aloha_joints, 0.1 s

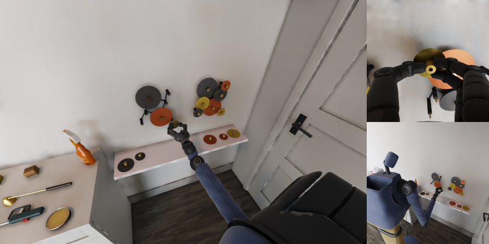R joints -1 15 1 105 6 -13 -76, 875 -400 223, 99 -10 5, 10 99 1, 12, tips 0 -15 157, 15 21 159, -15 17 159. Torso joints 937. Base. Head -30 38. Camera 129 -50 886, 69 -39 -61, -50 -87 0
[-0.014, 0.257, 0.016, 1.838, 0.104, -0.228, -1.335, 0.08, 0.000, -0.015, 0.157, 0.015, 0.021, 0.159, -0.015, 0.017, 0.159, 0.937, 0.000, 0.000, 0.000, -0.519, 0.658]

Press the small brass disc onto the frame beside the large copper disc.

[-0.005, 0.250, 0.011, 1.821, 0.118, -0.204, -1.348, 0.00, 0.000, -0.008, 0.153, 0.015, 0.013, 0.155, -0.015, 0.010, 0.156, 0.937, 0.000, 0.000, 0.000, -0.519, 0.658]
